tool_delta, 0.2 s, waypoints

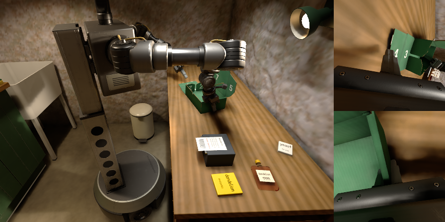R 264 576 866, 31 94 12, 29 2 -96, 9. L 138 552 1290, 52 66 -54, 20 -71 -68, 0. Base. Camera 598, -1 56 83, 100 2 0

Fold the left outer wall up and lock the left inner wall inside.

R500502501509502503496 L494493521500500500500
